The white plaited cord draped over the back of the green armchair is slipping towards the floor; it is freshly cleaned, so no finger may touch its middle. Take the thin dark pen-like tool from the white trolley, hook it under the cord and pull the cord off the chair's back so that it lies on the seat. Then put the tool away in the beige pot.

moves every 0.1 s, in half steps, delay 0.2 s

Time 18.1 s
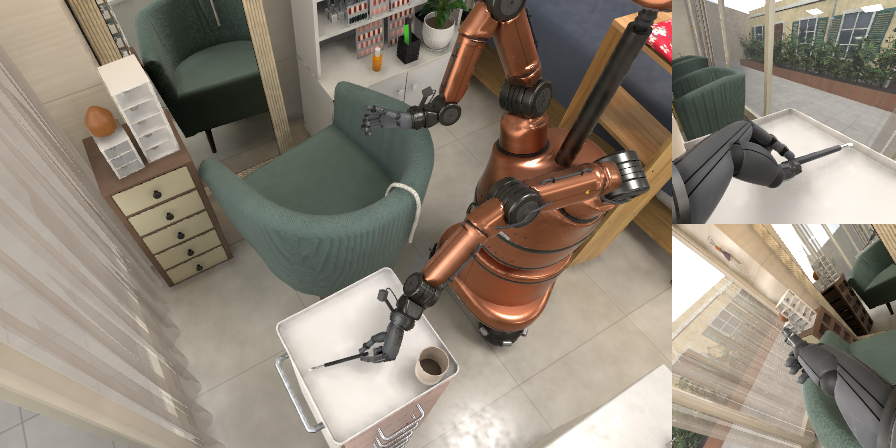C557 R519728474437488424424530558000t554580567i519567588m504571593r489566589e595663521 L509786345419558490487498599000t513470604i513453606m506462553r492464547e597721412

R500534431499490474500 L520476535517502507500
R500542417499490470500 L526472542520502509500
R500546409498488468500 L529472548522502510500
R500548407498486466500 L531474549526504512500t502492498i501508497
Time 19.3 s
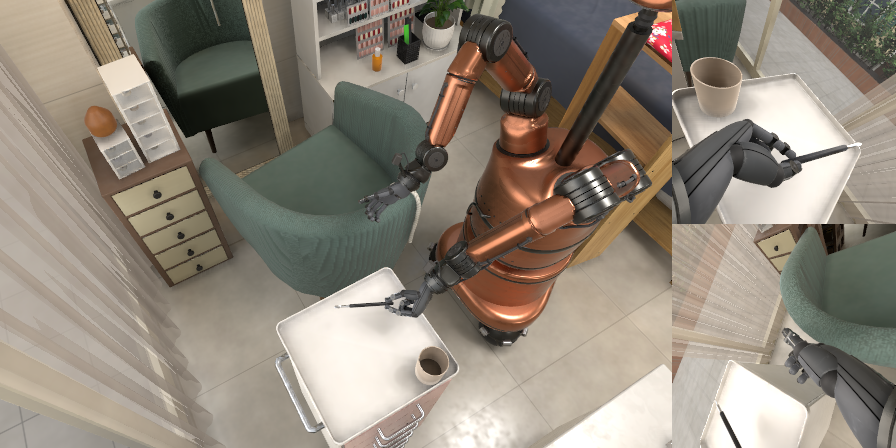C557 R520756420461521410448576540000t554580567i519567588m504570593r489566589e584673495 L526773374408534521500448585000t514469604i516453605m506462553r492464547e621692393

R499540413499488470500 L522494531520504509500t503488496i500514494
R500534417499490474500 L518496523516502507500t503493498i499509496
R498528421498492478500 L511496514511502504500t503495498i498508497
R499520427499492482500 Lm500500501r500500501
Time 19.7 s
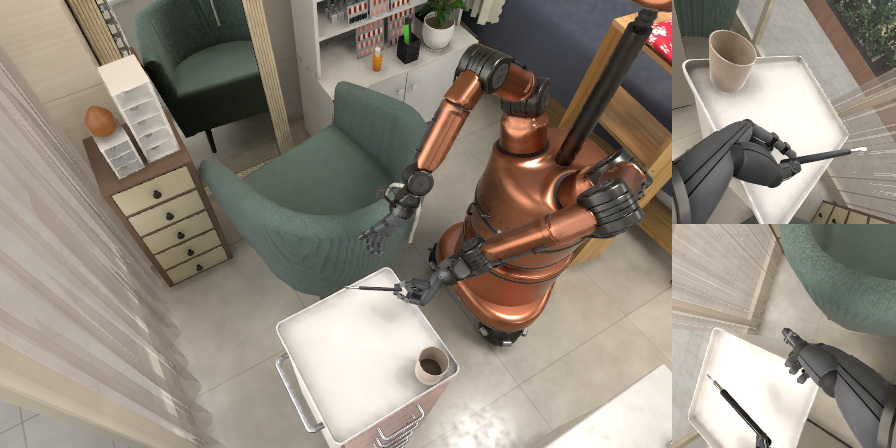C557 R520766401475528407464586536000t554580567i519567588m504570593r489566589e582682479 L532772381406522527506434575000t514469604i517453605m506462552r492463547e630692386

R497514438499494484500 Li500507497
R497510446500496488500 Lt501493498i501506498
R499506458499496492500
R498504468499498494500
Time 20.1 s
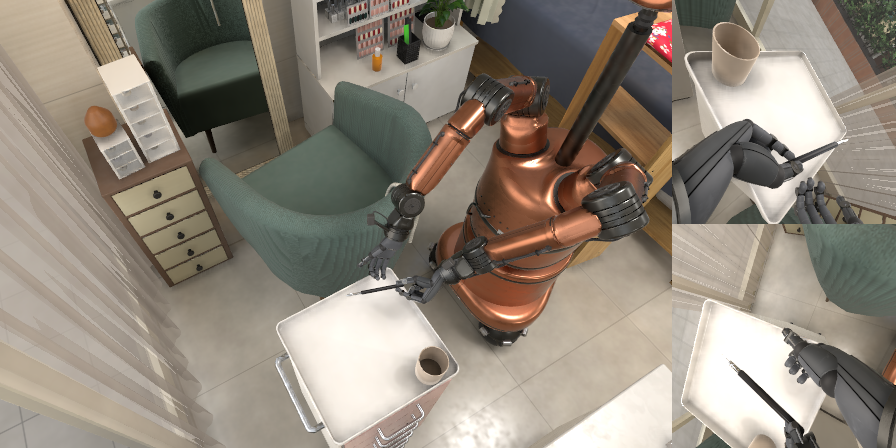C557 R519771384484530406476591534000t554580567i519567588m504570593r489566589e584695462 L533771382406520529507432573001t516471604i514453605m506462553r492463547e632692384

R499502482
R501500492500500498500
hold
Lt499494498i501508497
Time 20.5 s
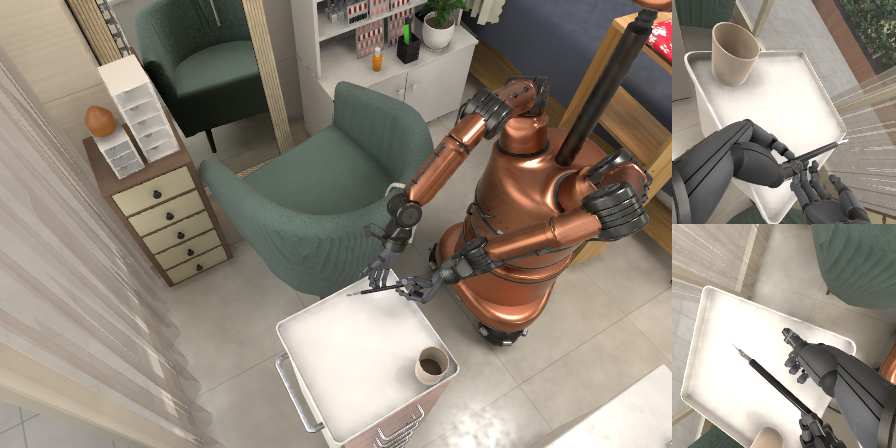C557 R519772379486531406478592533000t554580567i519567588m504570593r489566589e584699459 L533771382406521529507432573000t516470604i514453605m506462553r491463547e632692384

hold
hold
hold
hold
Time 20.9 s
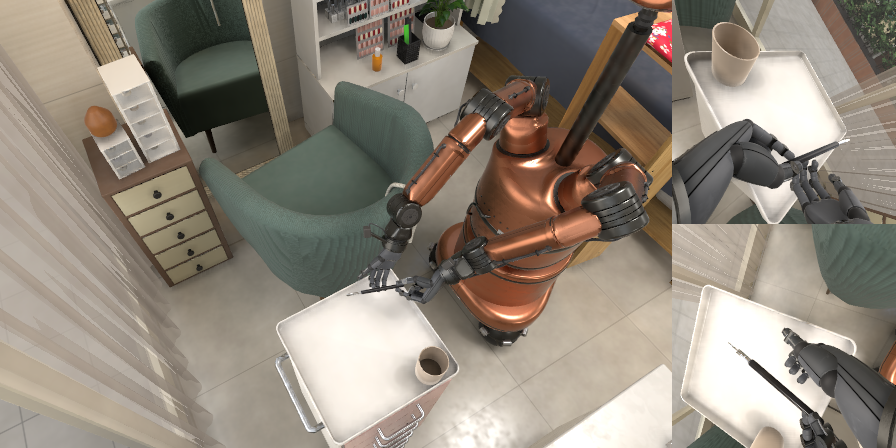C557 R519772379486531406478592533000t554580567i519567588m504570593r489566589e584699459 L533771382406521529507432573000t515471604i514453605m506462553r491463547e632692384

hold
R501498496500498500500i500489494m500488493r501488494
R502498489
R501498484502498498500i500489494m500489493r501489493
R502498479501496496500i500491493m500490492r500491492
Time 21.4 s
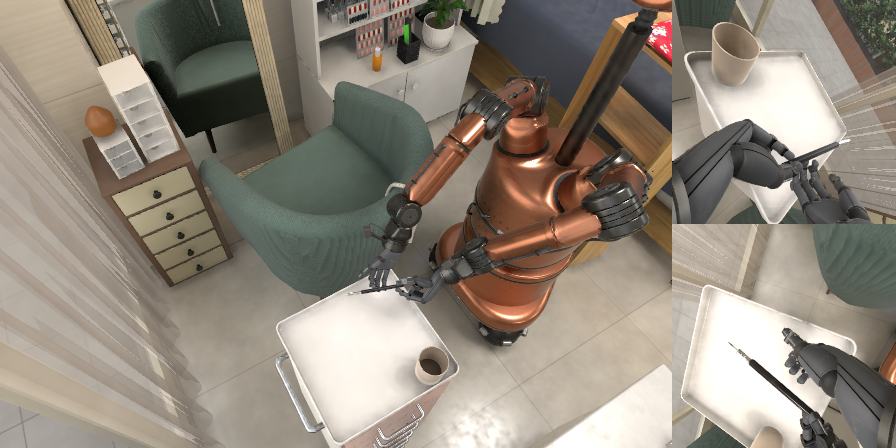C557 R519772379486530406478592533000t554580567i519561585m504564590r489560586e584700459 L533771382406521529507432573000t515471604i514453605m506462553r491463547e632692384

R504500475501494496500i500492492m500491491r500492491
R503500473i499494492m500492491r500493491
R503498473502496498500i500495491m500494491r500501501
R504496475501496496500i500495491m500495490
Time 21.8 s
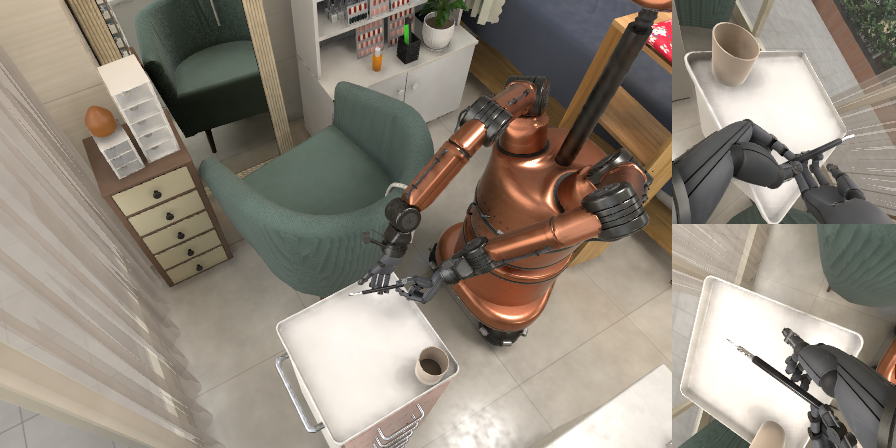C557 R520772374490532406479592533000t554580567i519550575m504551579r490548576e584705456 L533771382406521529507432573000t514471604i514453605m506462553r491463547e632692384

R503498481500496498500i500495491m500495490
R502500487500498498500i500495491m500495490
Ri500499498m500495490
Rm501500500r500499499
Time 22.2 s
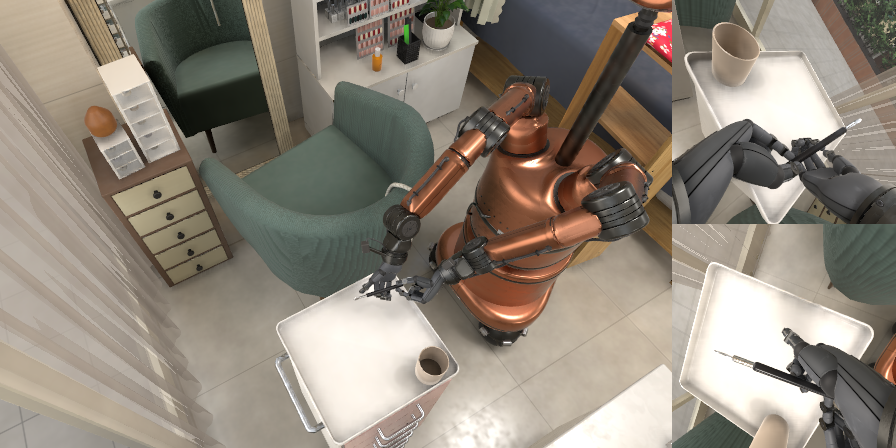C557 R521771369493532406480592533000t554580567i519544564m504545567r490550578e584710454 L533771382406521529507432573000t514471604i514453605m506462553r492463547e632692384

Rt498501500i500500499m500500499r500498498
Ri500500499m500500499
Rt498501499i500500498m499500498r500498497
Rt498501499i500500498m500500498r500498497
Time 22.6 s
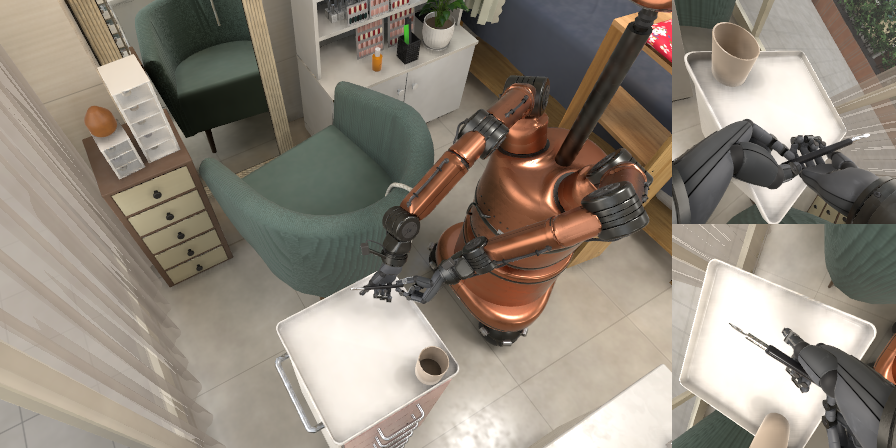C557 R521772369493533406481592533000t553581567i519543562m505543563r489549577e584710454 L533771382406520529507432573000t513471604i514453605m506462553r491463547e632692384

Rt498501499m500500498r500498497
Rt496502499i500500498r500498497
Rt496502499i500500498m500500498r500498497
Rt497501500i500500497m500500497
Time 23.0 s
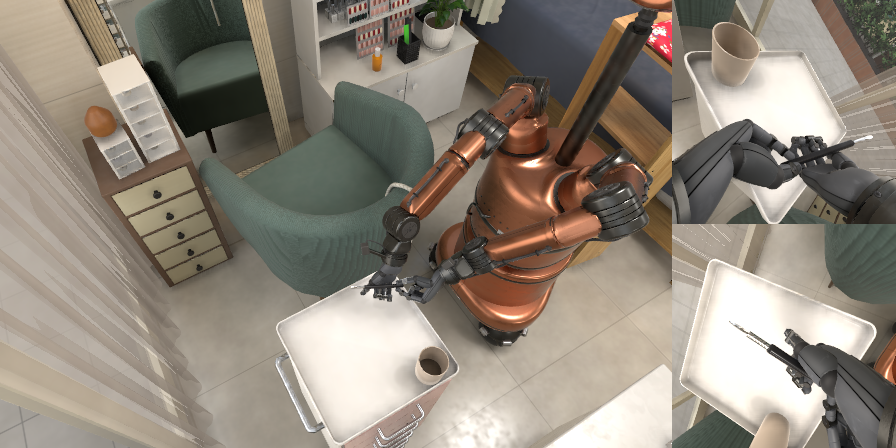C557 R521772369493532406481592533000t551582566i519543560m504542561r489547574e584710454 L533771383406520529508432573000t513471604i514453605m506462553r491463547e632692384

Rt501499501r500498497
Rt504498501i500500497m500500497
Rt506497501m500500497r500498497
Ri500500497m500500497r500498497
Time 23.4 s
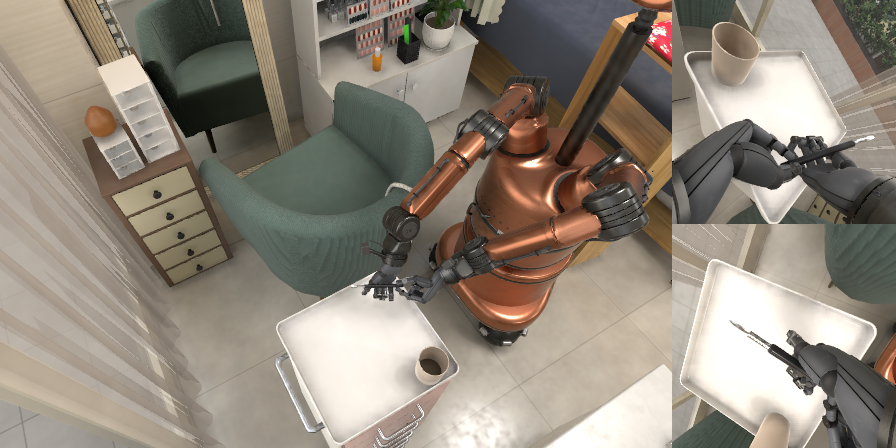C557 R521772369493532406481592533000t548583566i519543559m504542558r490544570e584710454 L533771383406520529508432573001t513471604i514454605m506462553r491463547e632692384

Ri500500498m500500498 Lt503489497i501508497
Ri500501506m500501508r500502505 Lt503487496i501509497
Ri500508520m500512526r500512516 Lt504485495i502510496
R500498502500498500500i500522528m500522532r499518520 Lt503488496i501509496m500500499r500500499
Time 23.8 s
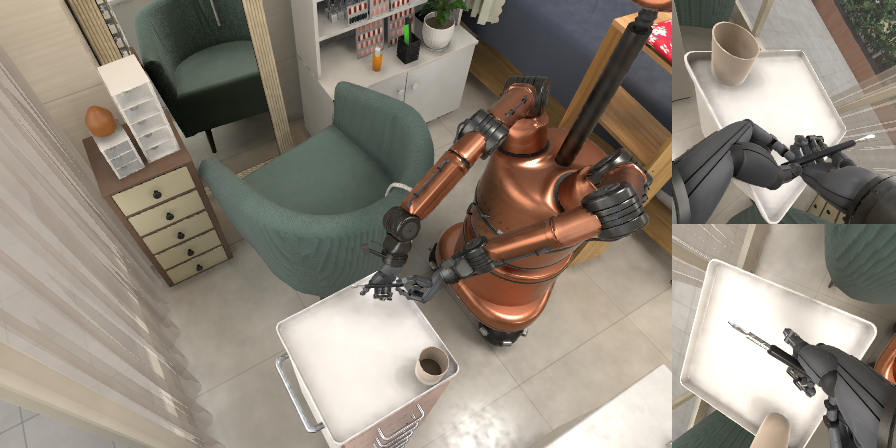C557 R521772369493532406481592533000t553581567i519542558m504541557r490542567e584710454 L533771383406520529508432573001t513472604i514455605m506462553r491463547e632692384

Ri500520521m500528526r499516513 Lt502494499i501506498
Rm500520512r500511506
R500500500i501509503m500511504r500508503 Lt501494498m500500501
Lr500501501
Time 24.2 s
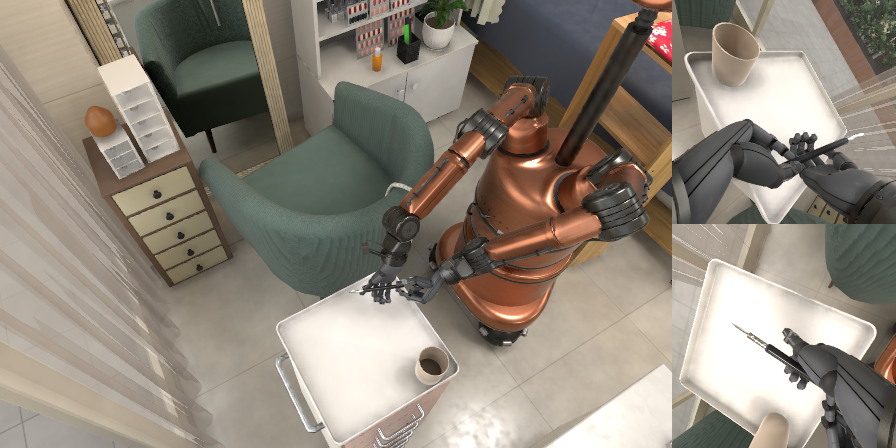C557 R521771369494532406481592533000t554580567i519559585m504560589r489558586e584710454 L533771382406521529507432573000t514470604i514453605m506462553r492463547e632692384

hold
hold
hold
hold
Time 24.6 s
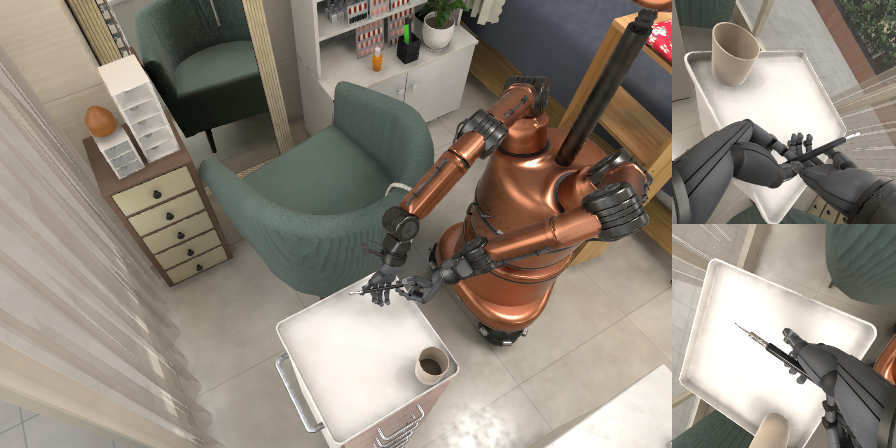C557 R521772369494532406481592533000t554580567i520567588m504571593r489565589e583710454 L533771382406521529507432573000t515470604i513453605m506462553r492464547e632692384

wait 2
R500498500500500502500
R502496500499500504500
R502492502497502509500 Lt499494498i501507497
R502486502496502513500
R504484501497500517500
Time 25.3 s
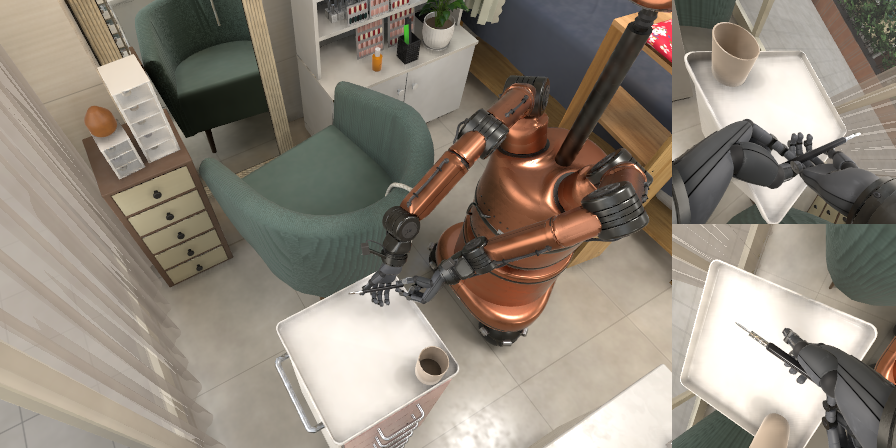C557 R521771369493532405479592533000t554580567i520567588m504571593r489565589e584708454 L533771382406521529507432573000t515470604i513453605m506462553r492464547e632692384

R504482501497500519500
R504484501495502519500
R504486501496502515500
R502490502498502511500
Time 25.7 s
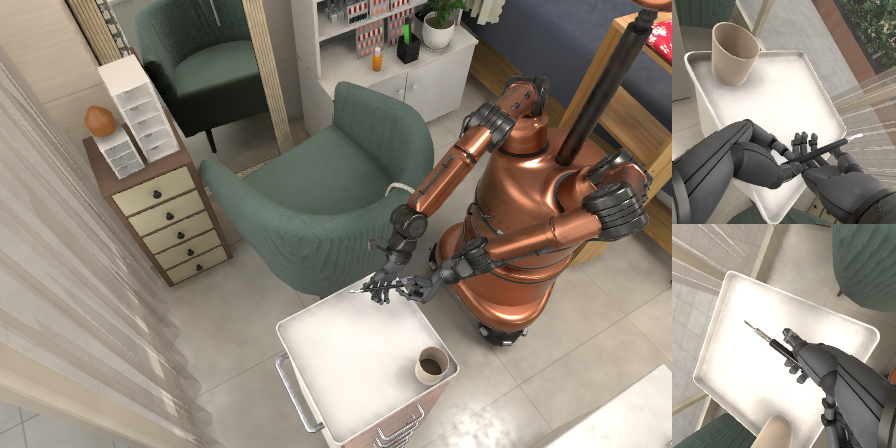C557 R521768369488528405467590530000t554580567i520567588m504571593r489565589e588702455 L533771382406521529507432573001t514471604i514453605m506462554r492464547e632692384

hold
hold
hold
Ri499489494m500488494r500489493
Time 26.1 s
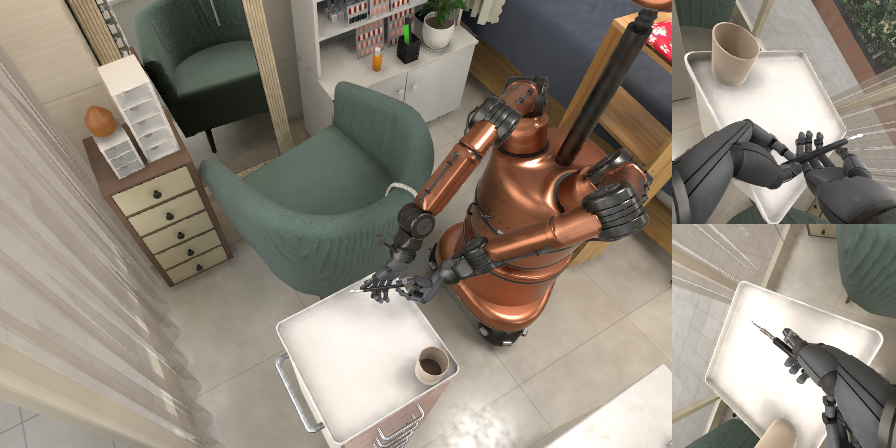C557 R522766369486526404462588529000t554580567i520567588m504571593r489565589e589701455 L533771382406521529507432573001t513471604i514453605m506462554r492464547e632692384

hold
R500498502i499490494m500488493r501489493
Ri500491493m500490492r501491492
Ri500492492m500491491r501492492
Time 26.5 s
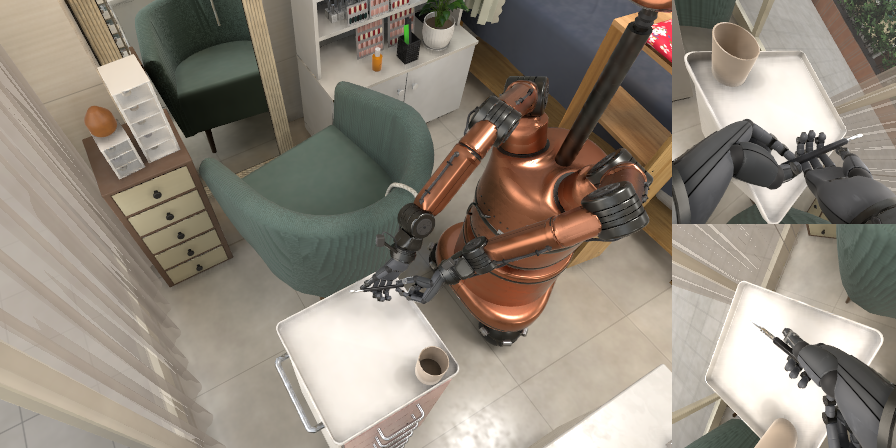C557 R522766369486526404462588529000t554580567i519557582m504559587r489555582e589701455 L533771382406521529507432573001t513471604i514453605m506462554r492464547e632692384

Ri500493492m500493491r500493491
Ri500495491m500494491r500495491
Ri500495491m500495490r500495491
Ri500495491m500494490r500497495
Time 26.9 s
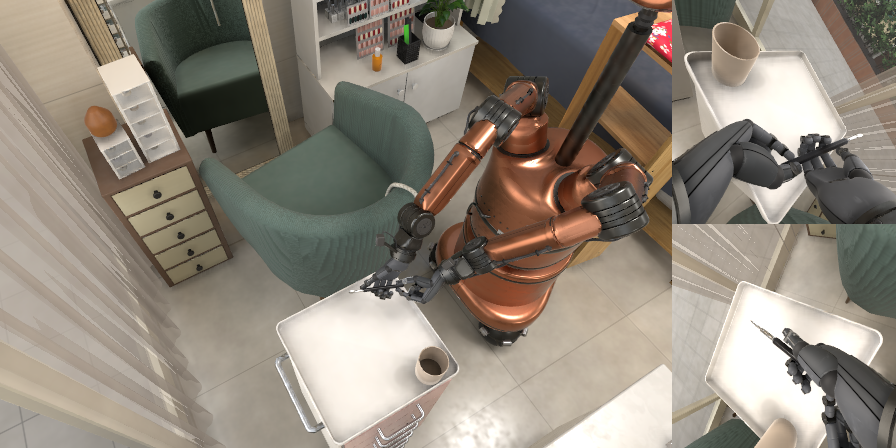C557 R522766369486526404462588529000t554580567i519548572m504549576r490545571e589700455 L533771382406521529507432573001t513471604i514454605m506462554r492464547e632692384

Ri500495491m500494490r500501503 Lt502493498i501506498
Ri500501501m500495490
Ri500501500m500501500r500500499
Rt499501500i500500499m500500499r500499498
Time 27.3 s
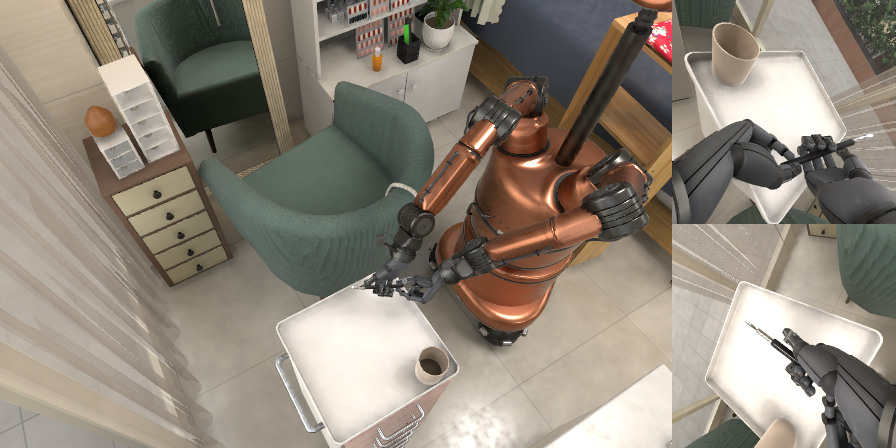C557 R522766369486526404462588529000t554580567i519542562m504543564r490544569e589700455 L533771382406520529507432573001t513471604i514454605m506462554r492464547e632692384

Rt498501500i500499498m500500498
Rt496502499i500499497m500500497r500499497
Ri500499497m500500497r500498496
Rt496502499m500500497
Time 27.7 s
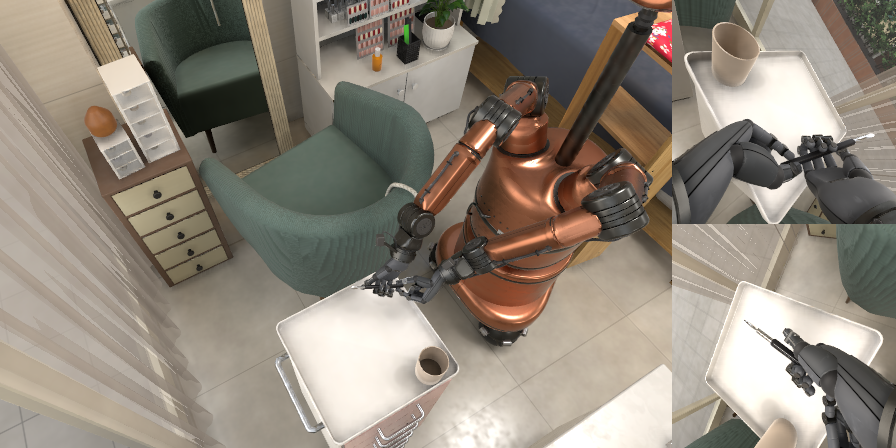C557 R522766369486526404462588529000t552582567i519543562m504542561r490543567e589700455 L533771382406520529507432573001t514471604i514453605m506462554r492464547e632692384

Rt496501499i500500496m500500496r500499496
Ri500500496m500500496r500499496
Rt498501500m500500496
Rt499501500i500500497m500500496r500499497
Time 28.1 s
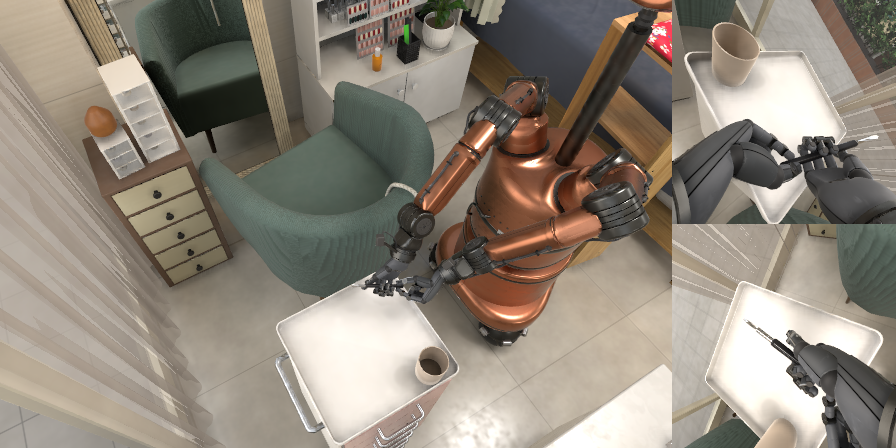C557 R521766369486526404462588529000t547583565i519542557m504543557r490542562e589701455 L533771382406520529507432573001t513471604i514454605m506462554r492464547e632692384

Ri500500497r500499497 Lt501496499i500503499
Ri500500497m500501496r500499497 Lt501500500i500499500
Ri501500497r500500497 Lt501502500i500498500
Ri501501497m500501496r500500497 Lt501504500i500496500
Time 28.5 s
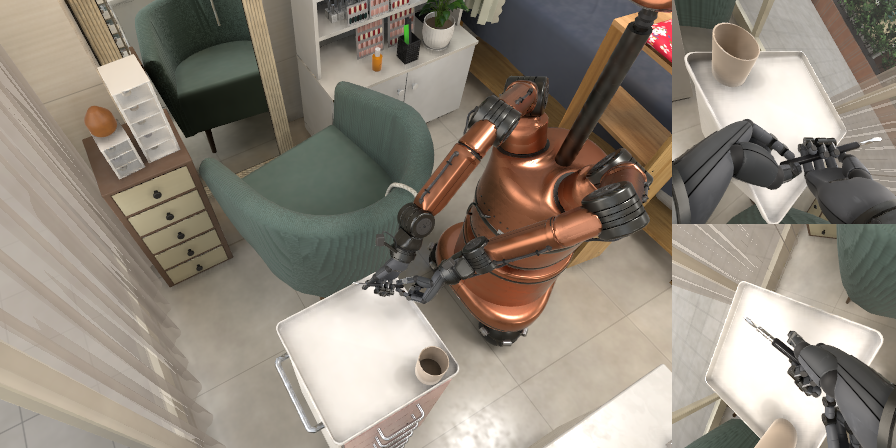C557 R521766369486526404462588529000t546584565i519542555m504542554r490541559e589701455 L533771382406520529507432573001t513471604i514454605m506462554r492464547e632692384

Ri500501497m500501496r500500497 Lt500506500i499492500m500500502r500501502
Ri500501497m500501496r500500497 Lt500506500i499492501m500501503r500501504
Ri500501497m500501496r500500497 Lm500503504r500502505
Ri500501497m500501496r500500497 Lt500501500m500502504r500501505
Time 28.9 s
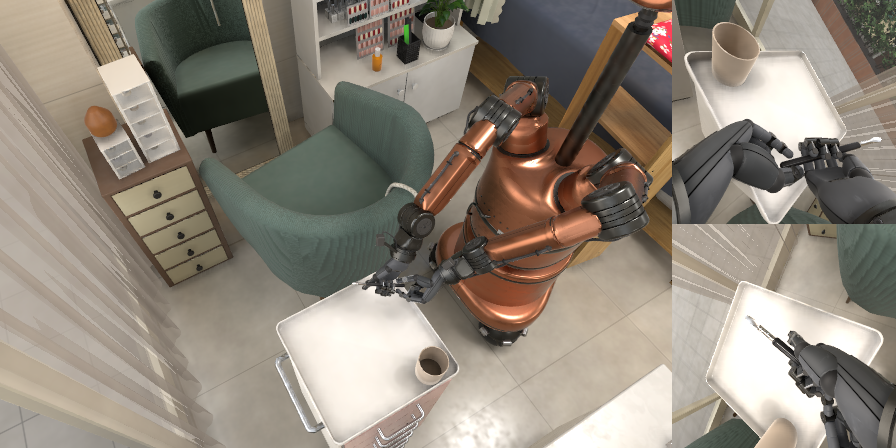C557 R522766369486526404462588529000t546584565i519541551m504541551r490541555e589700455 L533771382406521529507432573011t513478604i513446605m506462555r492465549e632692384

Ri500501497m500501496r500500497 Lt500499500m500500503r500500504
Ri500501497r500500497 Lm500500502
Ri500501497m500501496 Lm500500502
Ri500501497r500501497 Lr500500501
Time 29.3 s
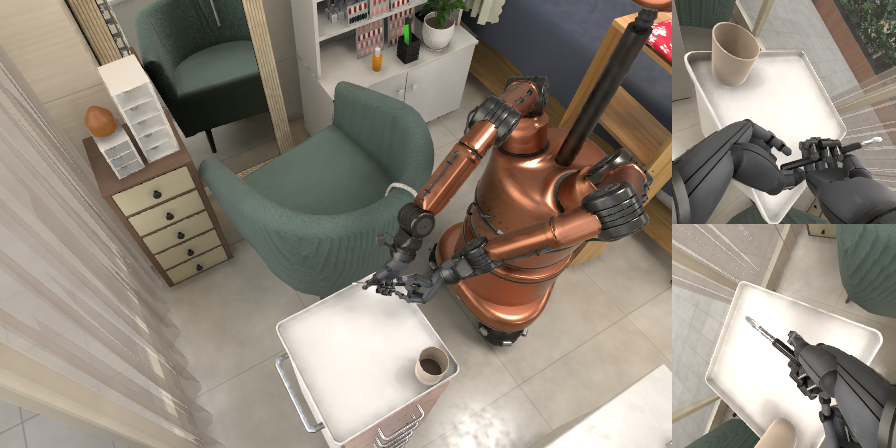C557 R522766369486526404462588529000t546584565i519540549m504539548r490540552e589700455 L533771382406521529507432573013t513479604i513444606m506464559r492466555e632692384

Rm500502496r500501497 L504500501m500500502
Rm500502497 L511502502
Rr500501497 L519506503t500498500
L527508505m499499501
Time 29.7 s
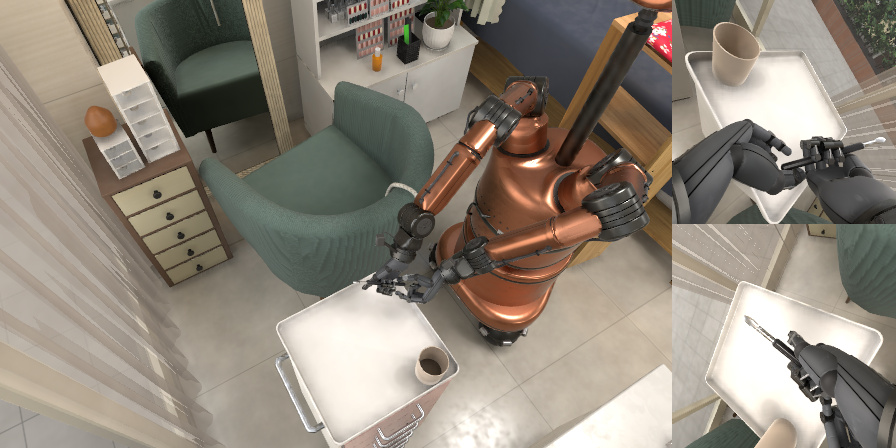C557 R522766369486526404462588529000t546584565i519539547m504538546r490540550e589701455 L534771383406521529507432573012t513479604i513444606m506465561r492466556e632692383

Rr499501497 L534510506t499498500
L534512506
Rr500501497 L530510507
Rr500501497 L521508506
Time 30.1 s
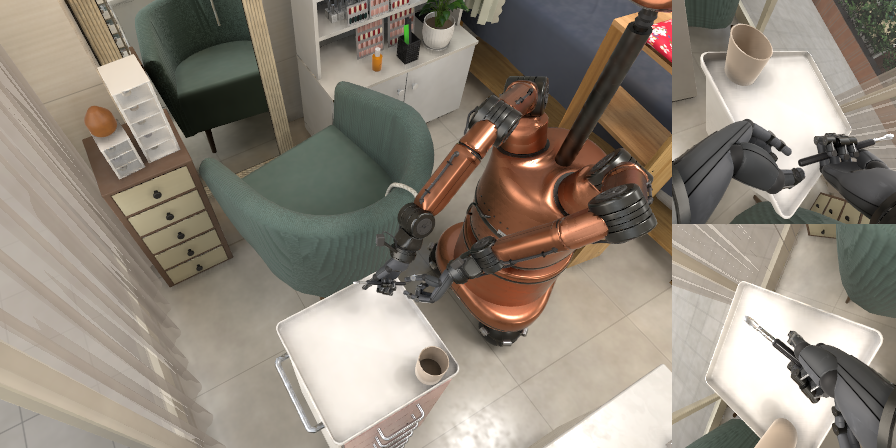C557 R522766369486526404462588529000t546584565i519539547m504538545r489539548e589700455 L540774384406521529507432573011t512477605i513444606m505464562r492466556e635692381

L515504504t501501500
Rr500501497
Rr500501497
hold
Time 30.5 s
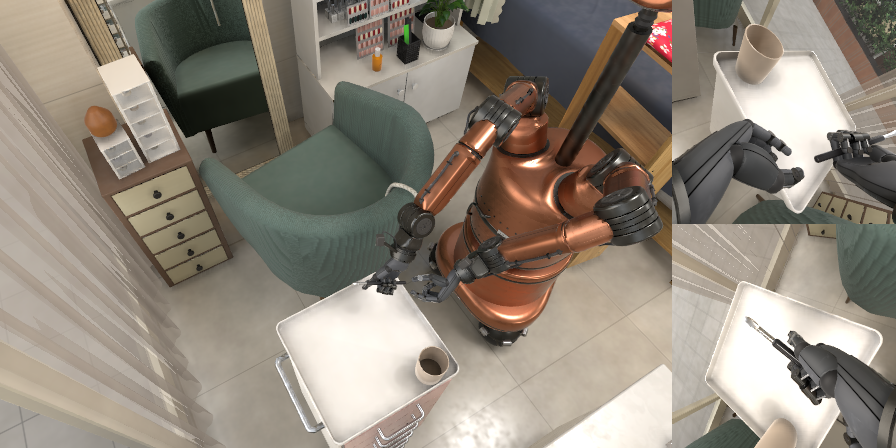C557 R522766369486526404462588529000t546584565i519539547m504538545r490538547e589700455 L543775385406520529507432573011t512477605i513444606m505464562r492466556e637692380

Rr500501497
Rt518492495i500500497m500500497r500500498
Rt515493494
Rt521490493m500500497
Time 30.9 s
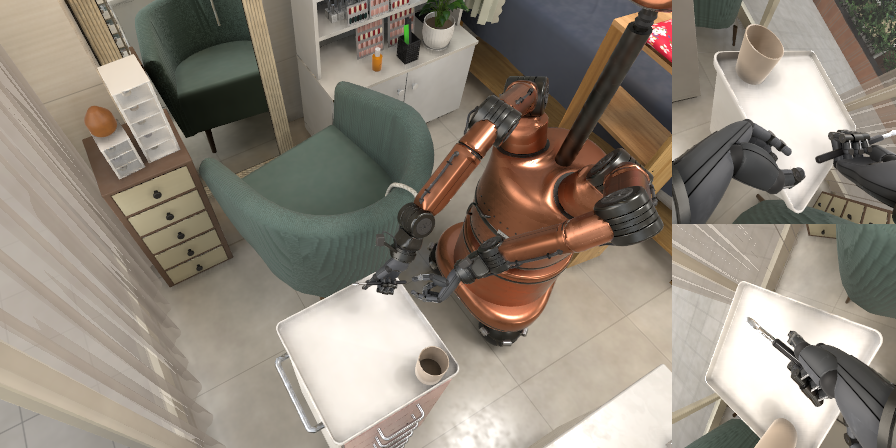C557 R522766369486526404462588529000t549583565i519539546m504538544r490537544e589700455 L543775385406520529508432573012t513478605i513444606m505464562r492466556e637692380

Rt533474490
Rt533470490
Rt526469488
Rt516473488
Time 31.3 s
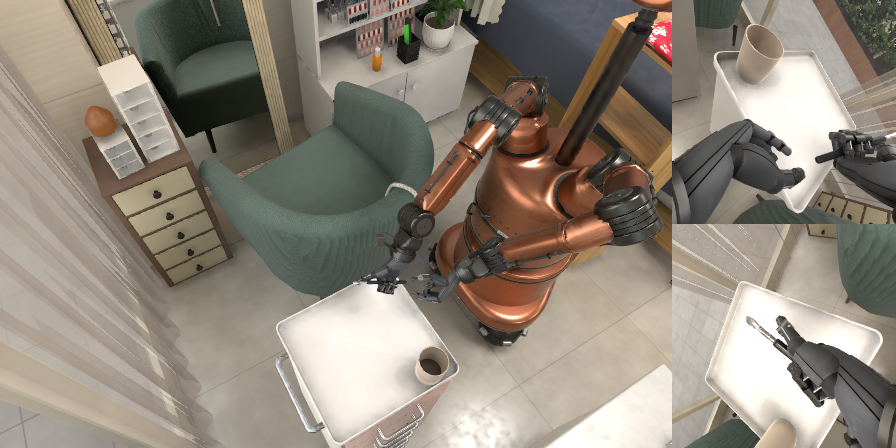C557 R522766369486526404462588529000t585561555i519538544m504537542r490536544e589700455 L543775385406520529507432573012t513478605i513444606m505464562r492466556e637692380

Rt510476489
Rt507478490
Rt505477489
Rt503479490
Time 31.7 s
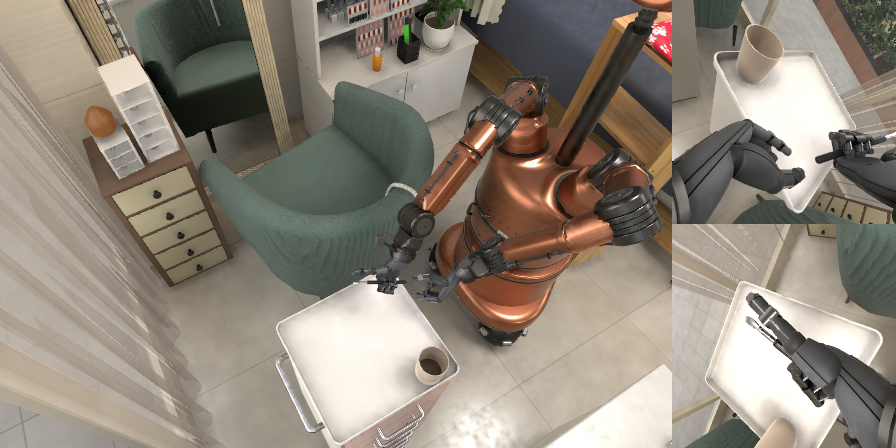C557 R522766369486526404462588529000t601530541i519538544m504537542r490536544e589700455 L543775385406520529507432573012t513478605i513444606m505464562r492466556e637692380

hold
hold
Rt496496516
Rt494496522
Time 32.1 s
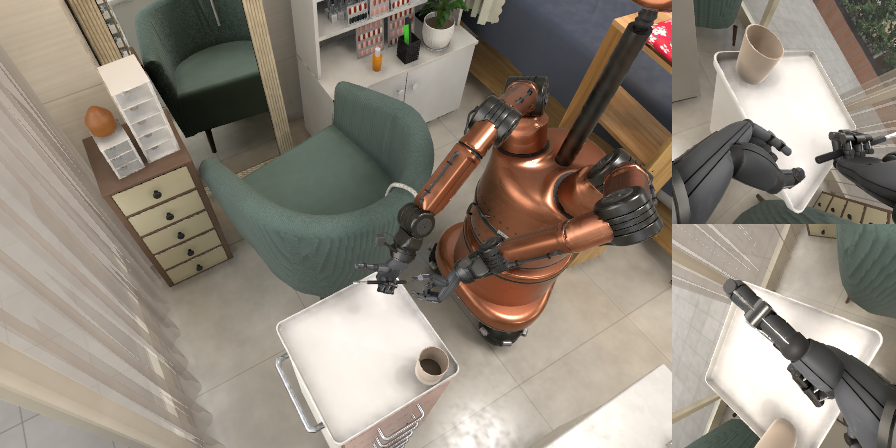C557 R522766369486526404462588529014t604510532i519538544m504537542r490536544e589700455 L543775385406520529507432573012t513478605i513444606m505464562r492466556e637692380

Rt493496522
Rt492494518
Rt491493516
Rt490493515
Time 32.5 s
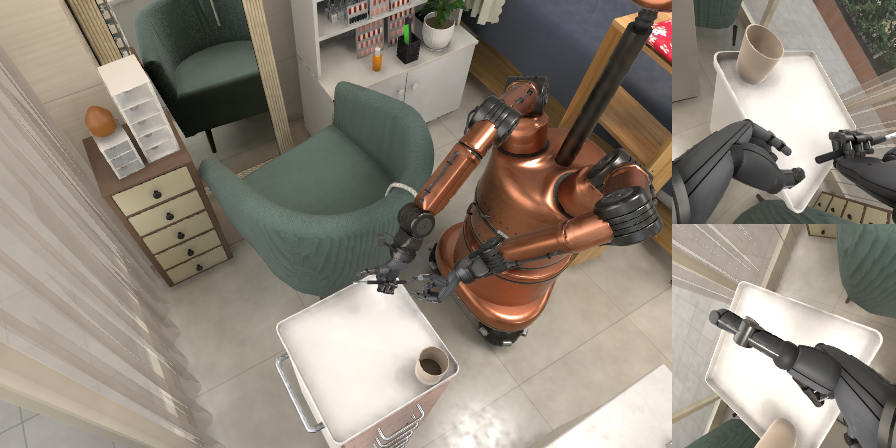C557 R522766369486526404462588529019t598506554i519538544m504537542r490536544e589700455 L543775385406520529507432573012t513478605i513444606m505464562r492466556e637692380

Rt489494514
Rt487495514
Rt486495513
Rt485495513
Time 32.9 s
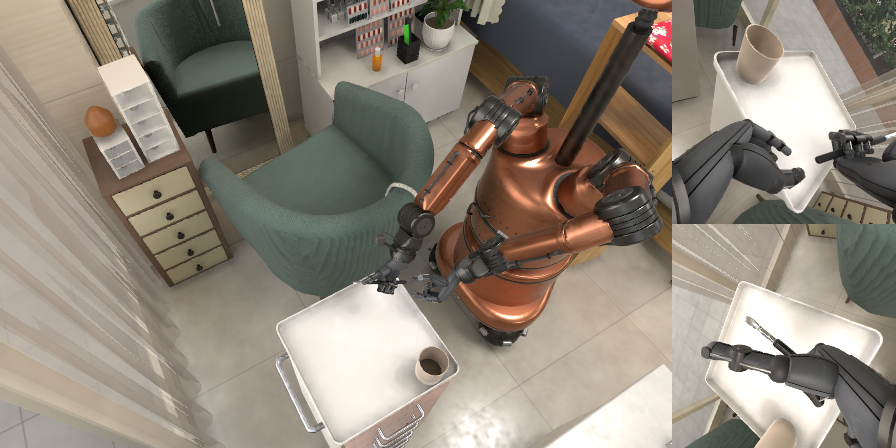C557 R522766369486526404462588529028t583496575i519538544m504537542r490536544e589700455 L543775385406520529507432573012t513478605i513444606m505464562r492466556e637692380

Rt484495512
Rt483496511
Rt496503503
Rt487516508
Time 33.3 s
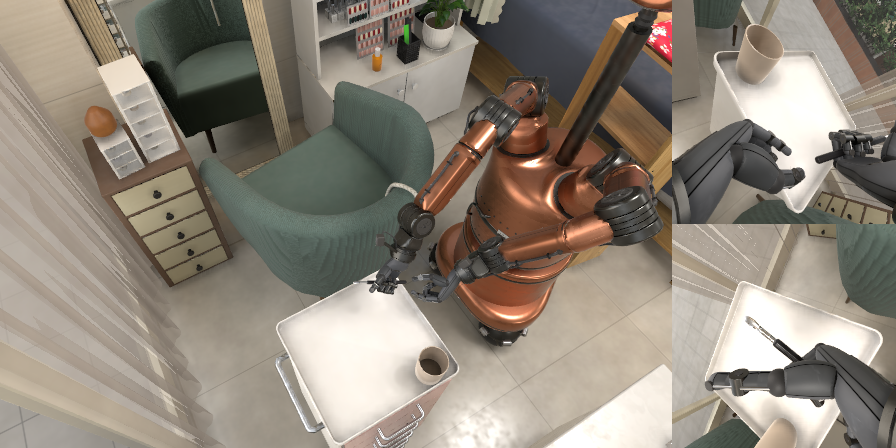C557 R522766369486526404462588529034t563491591i519538544m504537542r490536544e589700455 L543775385406520529507432573012t513478605i513444606m505464562r492466556e637692380

Rt482526510
Rt480534509
Rt481525506
Rt483515503
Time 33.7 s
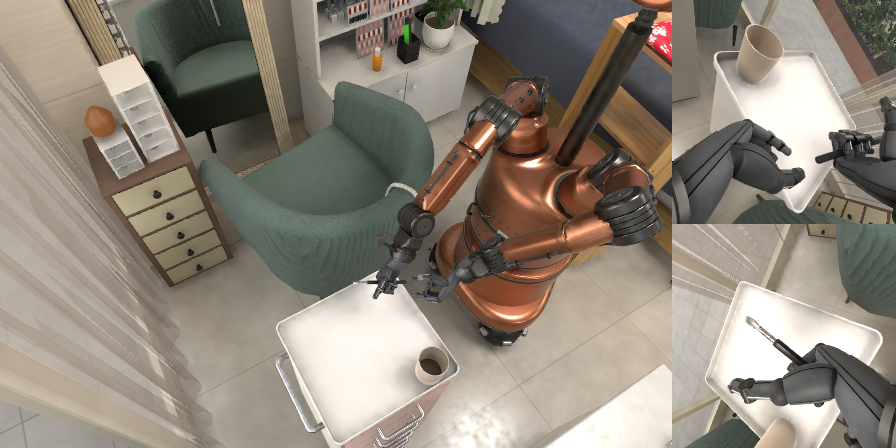C557 R522766369486526404462588529016t548509600i519538544m504537542r490536544e589700455 L543775385406520529507432573012t513478605i513444606m505464562r492466556e637692380

Rt483506502
Rt483503501
Rt485503500
Rt488502500
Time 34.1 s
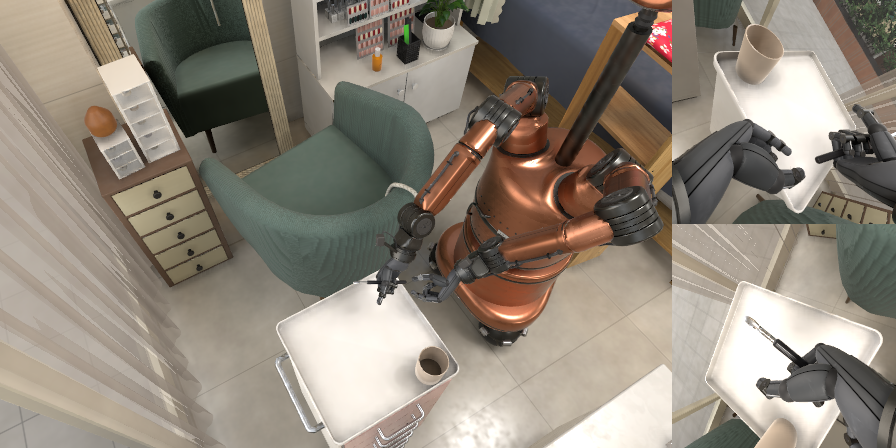C557 R522766369486526404462588529000t527528605i519538544m504537542r490536544e589700455 L543775385406520529507432573012t513478605i513444606m505464562r492466556e637692380

hold
hold
R502506514502498500500 L512494500500496500500t500511500i500489500
R505516530506498501500 L526486499500492500500t500523500i500477500
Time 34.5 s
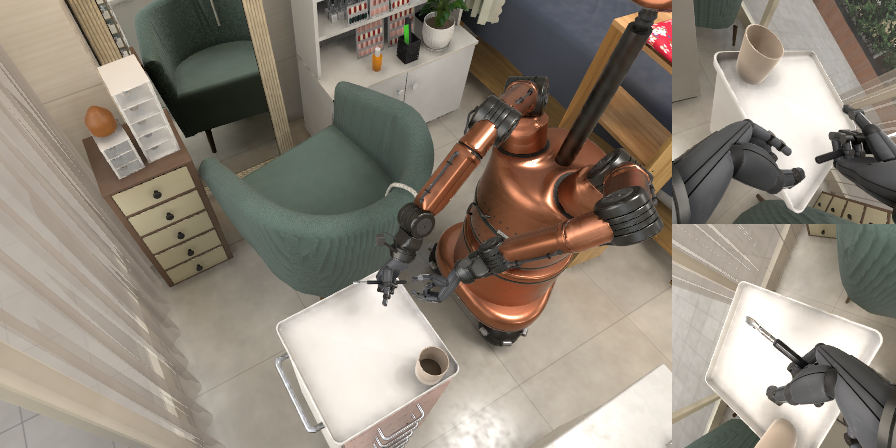C557 R522766369486526404462588529000t513530605i519538544m504537542r490536544e589700455 L543775385406520529507432573012t513478605i513444606m505464562r492466556e637692380

R508524547512498500500 L540476499500488500500t500531499i500470498
R513532561516496499500 L551470499500486500500e526460520
R519536574520496499500 L562464495500482500500
R527540583524494498500 L570458492500478500500i500496499
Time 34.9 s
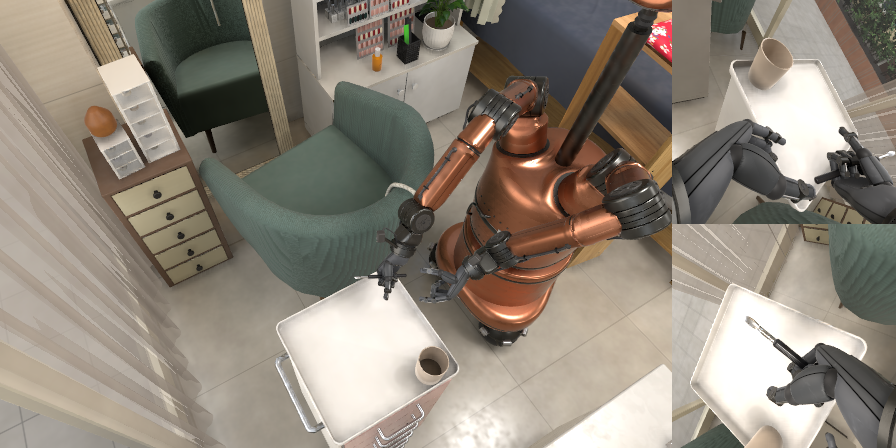C557 R523771378488533406461585535000t512530605i519538544m504537542r490536544e588696458 L551771384404521521502432573055t513507604i513415605m505464562r492466556e642686383

R537536585526494498500 L574456481500476500500
R545532584528494499500 L572454473500476500500
R557526581532492498500 L569450464500476500500
R567522580534492498500 L565448456500474500500
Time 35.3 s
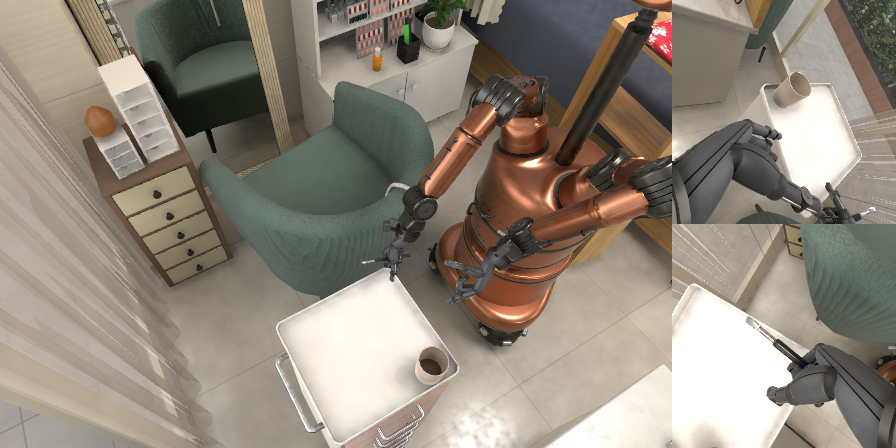C557 R531780397492550414460578549000t512530605i519538544m504537542r490536544e591688462 L566761380402521505489432572061t513510603i513410604m505464562r492466556e652675389

R571520579534494498500 L562448451500474500500
R570518577534494498500 L562450449500474500500
R572518577534492496500 L562448447500474500500
R572518577536492498500 L562448449500476500500
